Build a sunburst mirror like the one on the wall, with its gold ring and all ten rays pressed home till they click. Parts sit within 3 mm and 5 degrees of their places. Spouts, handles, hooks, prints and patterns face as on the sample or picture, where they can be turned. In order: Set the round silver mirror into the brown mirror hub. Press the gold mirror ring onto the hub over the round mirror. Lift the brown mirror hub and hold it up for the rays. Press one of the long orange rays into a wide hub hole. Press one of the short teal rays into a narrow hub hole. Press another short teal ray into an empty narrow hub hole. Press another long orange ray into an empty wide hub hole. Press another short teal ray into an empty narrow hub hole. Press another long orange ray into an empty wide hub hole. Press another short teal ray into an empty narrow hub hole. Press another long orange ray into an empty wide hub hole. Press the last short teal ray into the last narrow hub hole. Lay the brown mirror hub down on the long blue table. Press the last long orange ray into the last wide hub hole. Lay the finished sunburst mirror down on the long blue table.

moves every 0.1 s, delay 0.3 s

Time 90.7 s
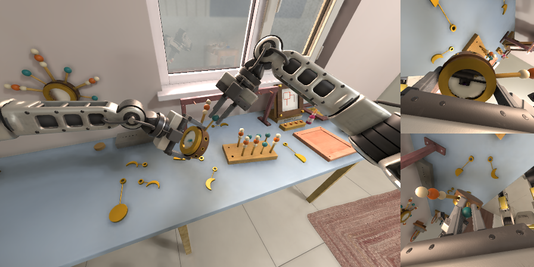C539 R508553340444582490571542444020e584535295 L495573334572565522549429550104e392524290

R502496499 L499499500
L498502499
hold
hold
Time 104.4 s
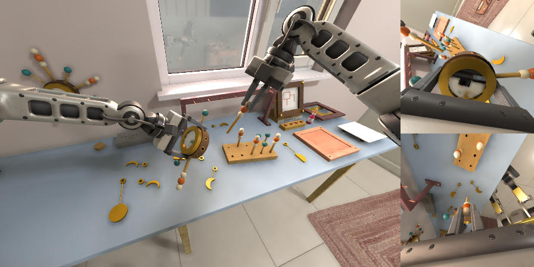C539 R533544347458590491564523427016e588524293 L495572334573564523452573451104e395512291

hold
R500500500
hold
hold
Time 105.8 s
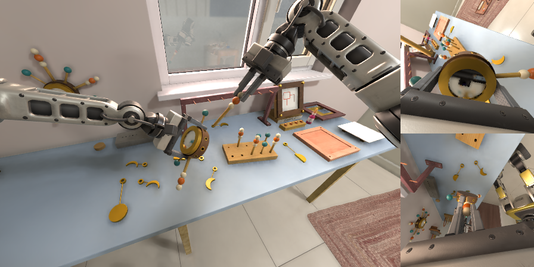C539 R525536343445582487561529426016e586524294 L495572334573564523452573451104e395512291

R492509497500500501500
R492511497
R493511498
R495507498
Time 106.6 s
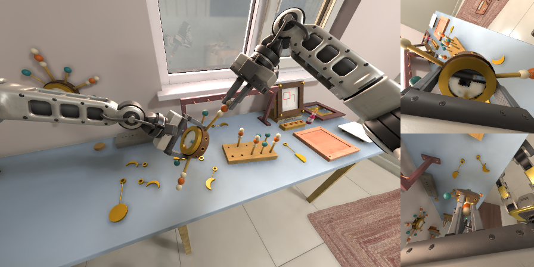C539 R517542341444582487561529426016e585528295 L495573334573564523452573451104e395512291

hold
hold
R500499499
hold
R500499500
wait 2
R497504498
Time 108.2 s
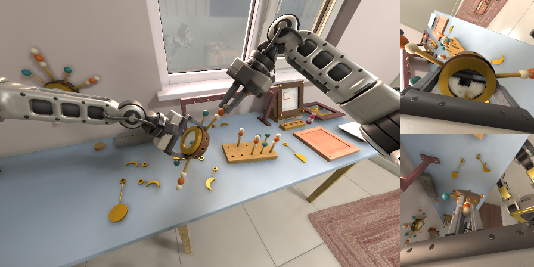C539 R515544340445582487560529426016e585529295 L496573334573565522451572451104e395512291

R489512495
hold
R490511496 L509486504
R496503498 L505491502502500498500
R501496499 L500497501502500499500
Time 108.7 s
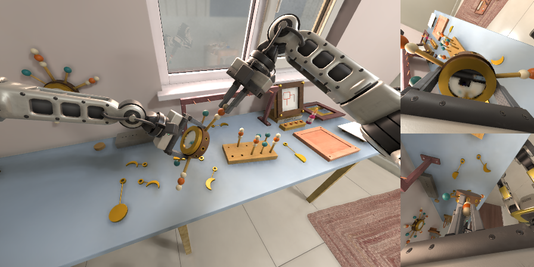C539 R515544340445582488560529426016e585529294 L496572334573565522451572450104e396512291

R502496499 L498500500
hold
R502498500 L498502499499499500500
hold
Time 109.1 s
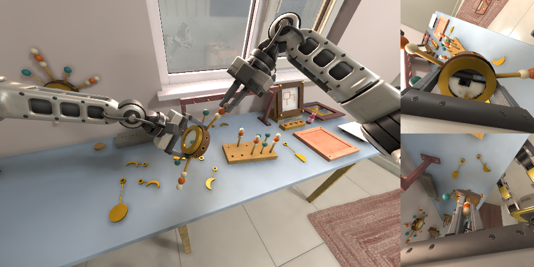C539 R515543340444582487560529426016e585529295 L496572334573564523451573452104e395511291

hold
R502497500500500500520
hold
hold
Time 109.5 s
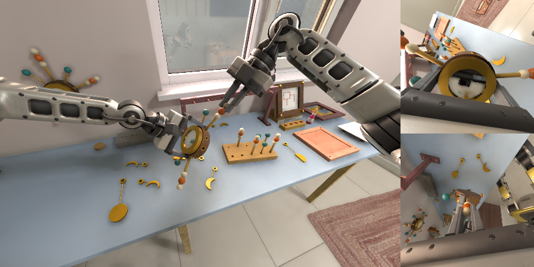C539 R515544340444582487561529426016e585529295 L496572334573564523452573452104e395511291

hold
R502498500
R510489503
R520481507500500499500
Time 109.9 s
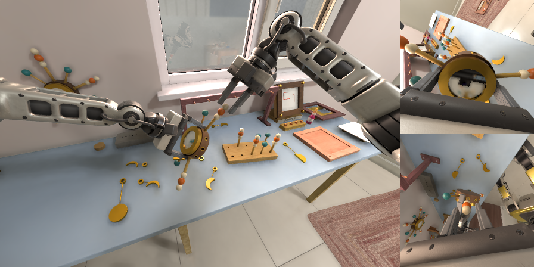C539 R516543340444582487561529426036e585528295 L495572334573564523452573451104e395511291

R532490510502500494500
R542506513503500489500 L500499500499499500500
R546520514504500487500 L500499500494495498500
R545528514505500486500 L500499500487489496500
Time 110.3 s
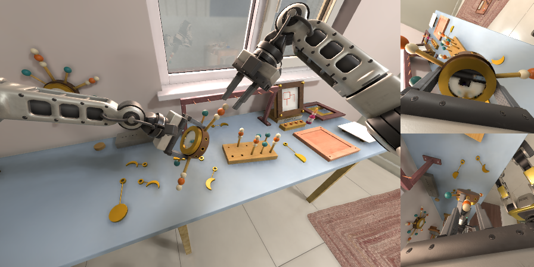C539 R520539342445582487561529426036e585526294 L495573334573564523452573451104e395511291

R543533513505500485500 L500498500479481493500
R541535513505500485500 L500498500474477492500
R537539512505500485500 L500499499476479493500
R533542510505500485500 L500499500483485494500
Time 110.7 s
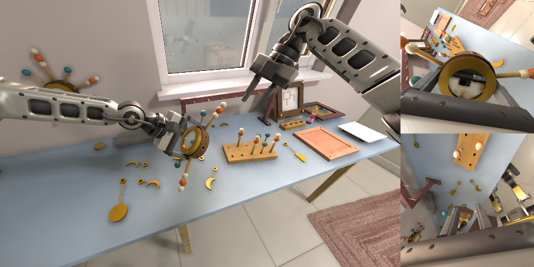C539 R539545348460591492565522428036e589524292 L495573334573564523458568440104e396511291

R529545509505500485500 L499499500491492497500
R526546508504500486500 L499499500
R525547507504501487500
R523546506505501487500
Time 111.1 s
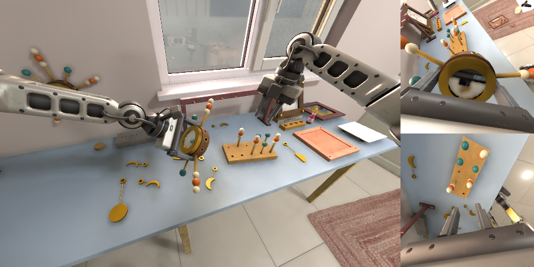C539 R555562353481598499569512429036e593527290 L496572334573564523487547413104e397507291

R517544505504500490500
R511541504502500494500
R505534502501500497500
R501525500
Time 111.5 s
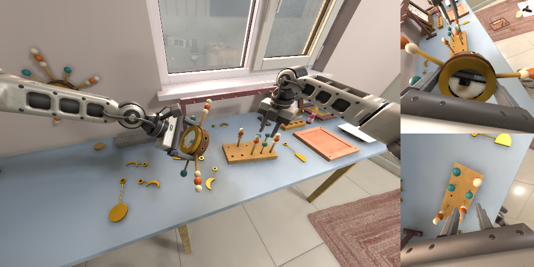C539 R566582356502600505570503429036e596534288 L495572334573564523489544411104e397507291

R499513499
hold
hold
hold
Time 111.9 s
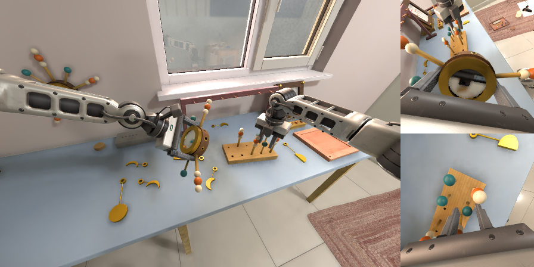C539 R569597357508599507570500429036e595540288 L495572334573564523489545411104e397507291

R500499500500500500464
hold
R500500500
hold
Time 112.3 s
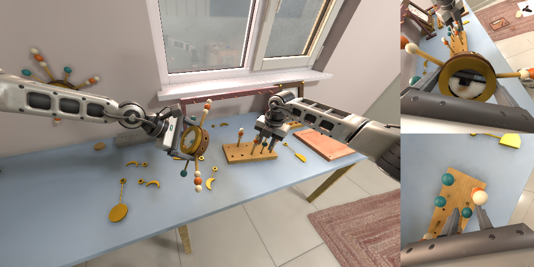C539 R569598357508599508570500429035e595540288 L495572334573564523489545411104e397507291

R500494500
R500482500
R500468500
R500457500
R499451500
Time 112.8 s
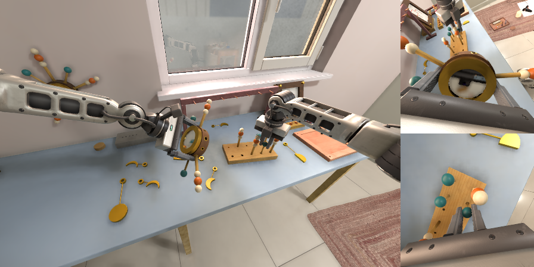C539 R569597357508599507571500429020e595540288 L495572334573564523489545411104e397507291

R497449499499500501500
R490450497498500504500
R480453494497500508500
R470461491496500512500
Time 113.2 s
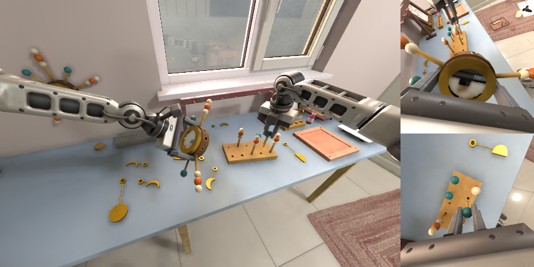C539 R568580357507599508570500429020e596533288 L495572334573564523489545411104e397507291

R463471488495500515500
R459478487494500516500
R458482487494500517500
R458484487494500517500
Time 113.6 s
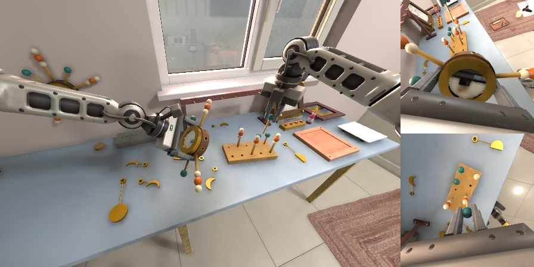C539 R560561355496600504570505429020e593525290 L495572334573564523489545411104e397507291

R458485487495499517500
R457485487495499518500
R456486487494500518500
R460487488495500514500
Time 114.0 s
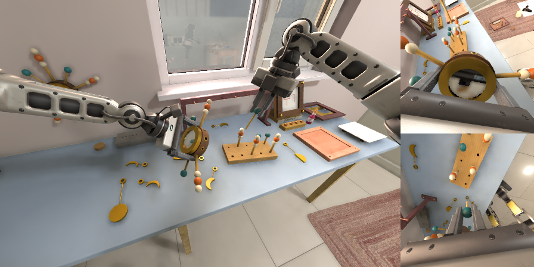C539 R543552349472596495568516428020e590525292 L495572334573564523489545411104e397507291

R467489490497500509500
R478492493
hold
R498499499500500501500
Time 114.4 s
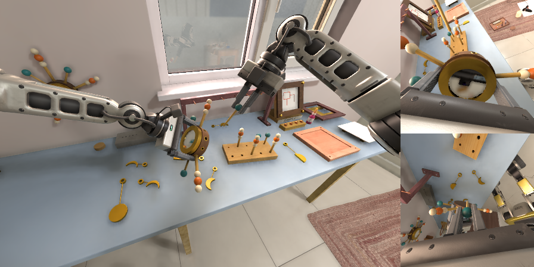C539 R524546344450586488563526427020e586528294 L495572334573564523489545411104e397507291

hold
hold
hold
R495500499
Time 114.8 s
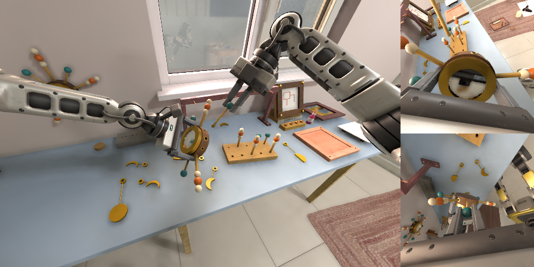C539 R519544342447584487562528427020e585528295 L495572334573564523489545411104e397507291

R489500497
R488502496
R491505497
R492508497
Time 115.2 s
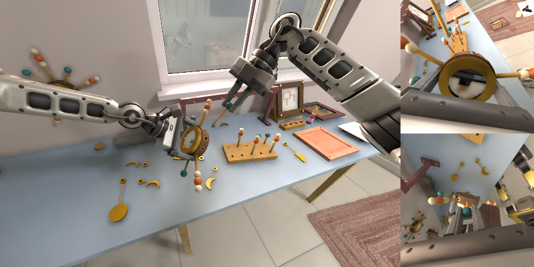C539 R517544342447584487562528427020e584528295 L495572334573564523489545411104e397507291

R492509497
R492510497
R492510497
R495507498
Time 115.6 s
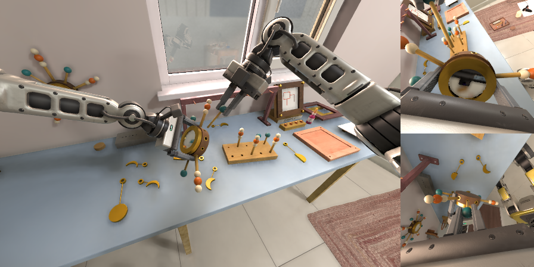C539 R513547340447584487562528427020e583530295 L495572334573564523489545411104e397507291

R498503499
R500500500
R500500500500500499500
hold
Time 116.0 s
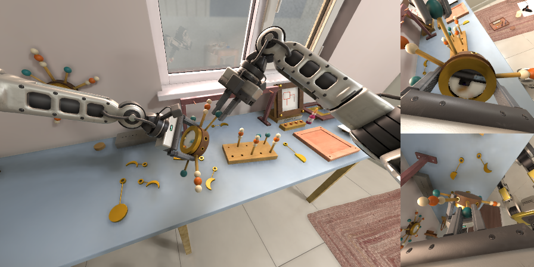C539 R510550339447583487562528427020e583532295 L495572334573564523489545411104e397507291

R497504499
R495508498 L500498500500500499500
R493510497 L503495501
R492509497 L505492502
R492510497 L508488502501500498500
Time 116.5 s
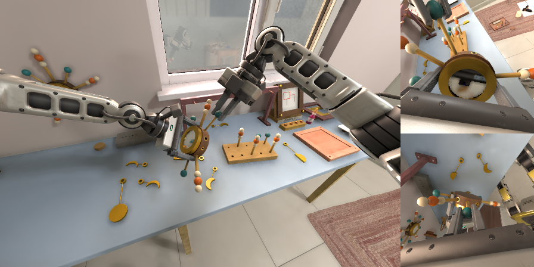C539 R510551339447584487562527427020e582532296 L495572334573564523489545411104e397507291

R489512496 L510485503502500497500
R489512496 L511484504
L511483504503500496500
hold
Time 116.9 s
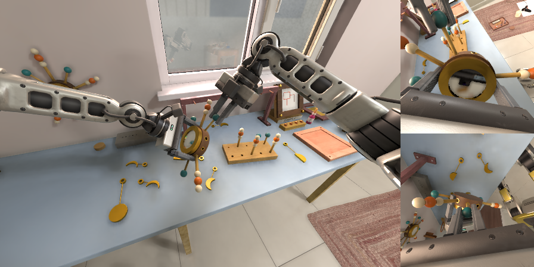C539 R509553339447584487562527426020e582533296 L495573334572565522489543410104e398507291

hold
R496504497 L505491502503500497500
R501496499 L501497501502500498500
R502496500 L499499500
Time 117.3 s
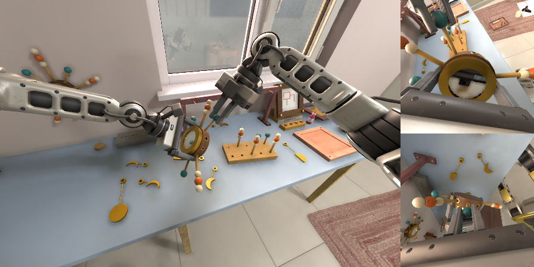C539 R509553339448584487562527426020e582533296 L496573334572566522489543410104e398506291

L498501500
hold
hold
R502498500499500501516
hold
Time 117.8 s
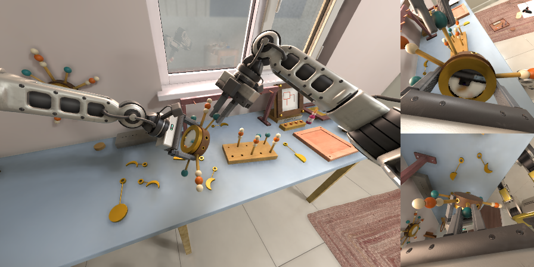C539 R509552339448584487562528427020e582533296 L496572334573564523489544411104e398506291

hold
hold
R502497500
R511487503500500499500
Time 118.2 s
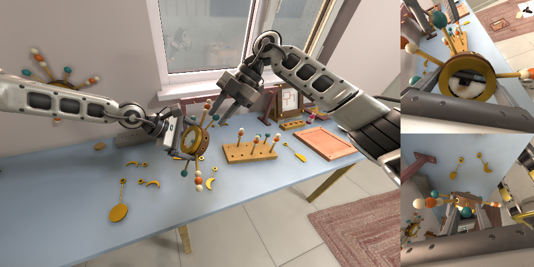C539 R509552339447584487562527426036e582533295 L496572334573564523490544411104e397507291

R523480507501500498500
R535493511503500492500
R542514514505500486500 L500499500501501501500
R543528515506500482500 L500499500507506502500
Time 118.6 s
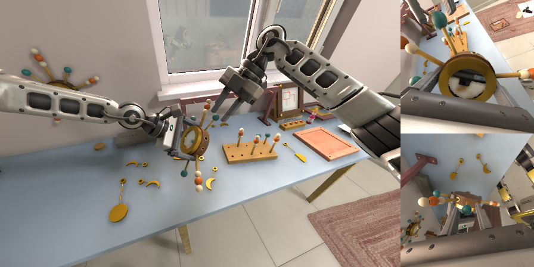C539 R513548340448584487562527427036e583531295 L495572334573564523490544411104e397507291

R542533515506500481500 L500499500514512504500
R542535514506500481500 L499499499521519506500
R542535514506500481500 L500498500527524508500
R541534514506500481500 L500499500530526509500
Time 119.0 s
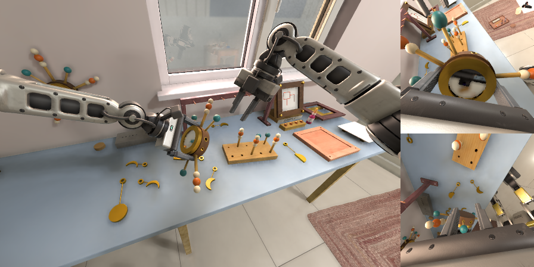C539 R530555346466594493567519428036e586528294 L495573334573564523483550415104e397507291

R540534514506500482500 L500499500531526509500
R534536512506500485500 L499499500530527509500
R526538509505501488500 L500499499529526509500
R513534505 L500499500524521507500
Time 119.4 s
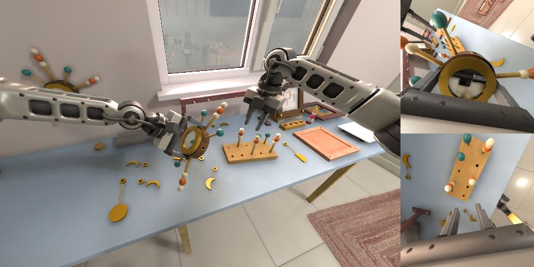C539 R548570352493600502570506429036e590529292 L496572334573564523451573453104e395511291

R504526501501500498500 L500499500518515505500
R500514500 L499498500510508503500
hold
R500500500
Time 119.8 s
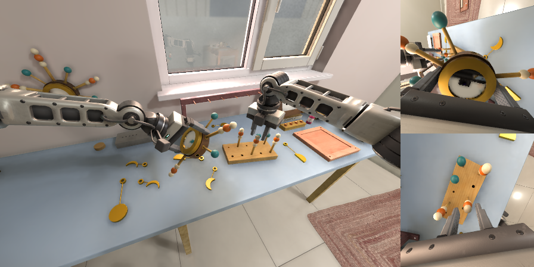C539 R557585356507599507570500429036e591534291 L495573334573564523434575503104e394516291

hold
R500500500500500500464
hold
hold
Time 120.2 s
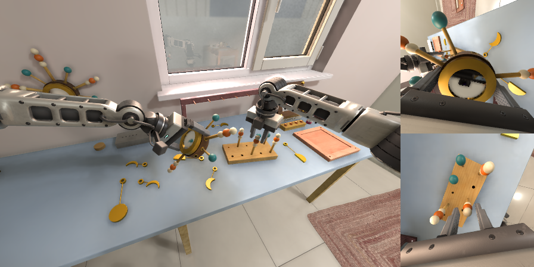C539 R557587356508599508571500429036e592536291 L495572334573564524432573510104e394516290

hold
R500497499 L500499500501502500500
R500488499 L500499500506506502500
R499477500 L500499499513511504500e500500500
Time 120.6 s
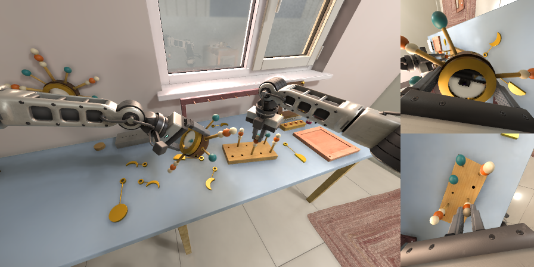C539 R557587356508599508571500429016e591536291 L495572334573564524432573510104e394516290

R498465499499500502500 L500499499521519506500
R495457498498500504500 L500499500527524508500
R488458496497500509500 L499499500524521507500
R481462493496500514500 L500499499517515505500
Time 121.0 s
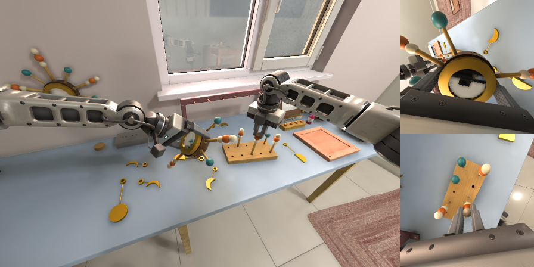C539 R557581356507599507571500429016e592534291 L496573334573564523432567528104e394517290

R478466492495500516500 L500499500509508502500
R477468492494500516500 L500499500
R477470492494500516500
R477472491495500517500
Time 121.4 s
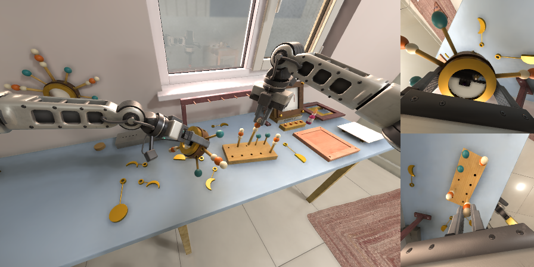C539 R551563354492600503570508429016e591527292 L496573334573564523439547564104e393519290

R477473491495500517500
R477473491495500516500
R476474491494500516500
R476476491495500516500
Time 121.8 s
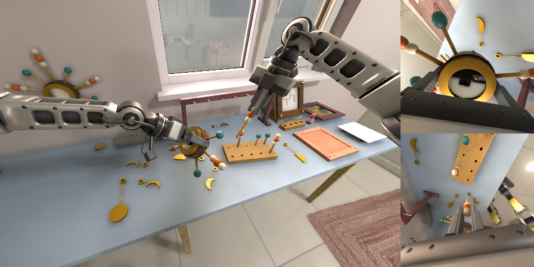C539 R541550350468594495567519428016e589525292 L495573334573564523440546565104e393520290

R476481492496500512500
R478486492498500506500
R486493495499500502500
R495497498500500501500
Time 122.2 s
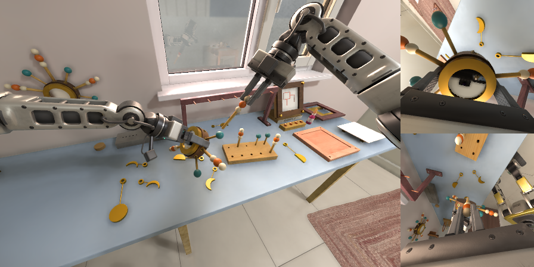C539 R531540346447584488561528426016e587524293 L495573334573564523439546565104e393520290

R500500500
hold
hold
hold
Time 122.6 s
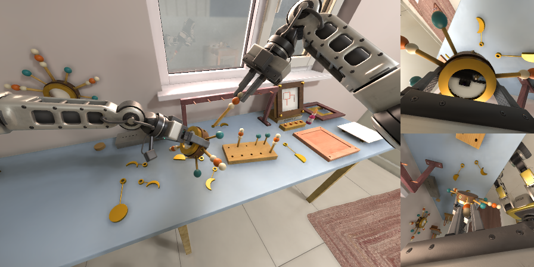C539 R526537344444582486560529426016e586524294 L495573334573564523439546565104e393520290

R494498498
R488497497
R487500496 L500499500501500500500
R490504497
R492508497 L500499499
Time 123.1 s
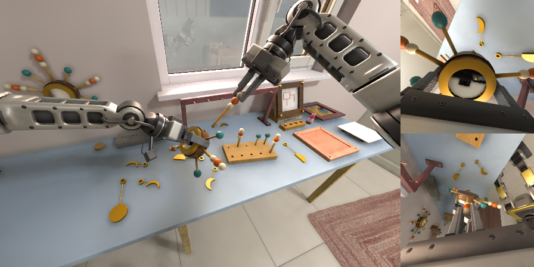C539 R524537344444582486560529426016e585524294 L495573334573564523439546565104e393520290

R492509497
R492510497
R492510497
R495507499
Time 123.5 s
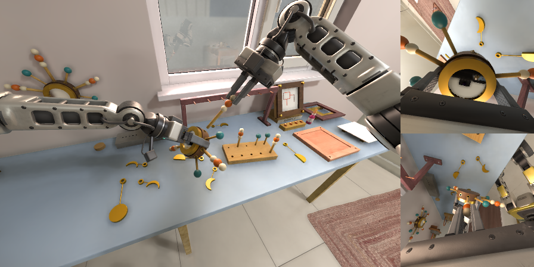C539 R520539343444582486561529426016e584526295 L495573334573564523439546565104e393519290

hold
R500500500
hold
R500500499
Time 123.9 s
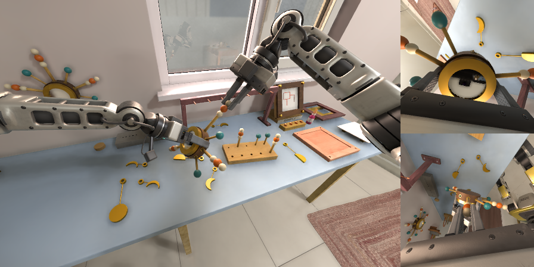C539 R517542342444582486561529426016e584528295 L495573334573564523439546565104e393519290

R497504499
R494507498 L500498500
R492509497 L502495501
R492509497 L505492502500500499500
R492510497 L508489502
R490512496 L511485503502500497500
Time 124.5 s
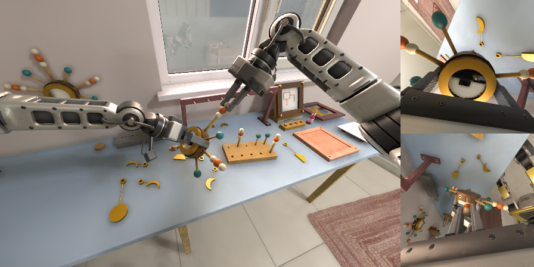C539 R516544341444582486561529426016e584529295 L495573334573564523439546565104e393519290

R489512496
hold
hold
R496503498 L505491502502501498500
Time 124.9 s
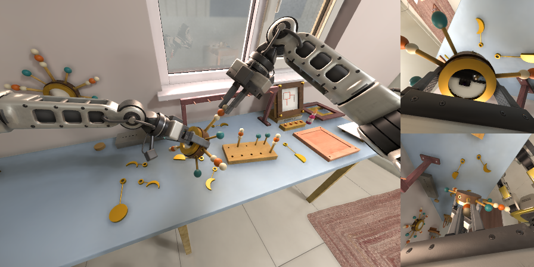C539 R515545341444582487560529426016e584530295 L496573334572565523438546564104e393519291

R502496500 L500496500502501499500e500497499
R502497500 L498499500
L498502499
hold
hold
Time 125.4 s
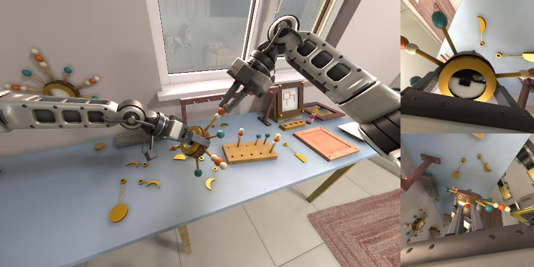C539 R515544341444582487560529426016e584529295 L496572334573564523439546565104e393519290

R502497500499500500520
hold
R502498499
hold
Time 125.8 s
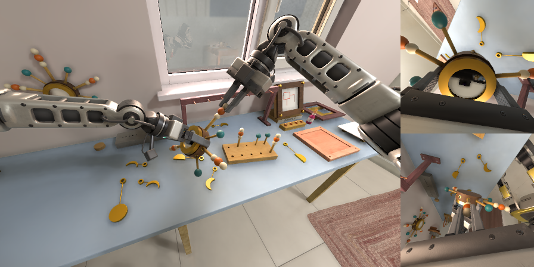C539 R515544341444582487560529426016e584529295 L496572334573564523439546565104e393518290

R502498500
R509489503
R519482507501500499500
R530494513502500494500 L500498500
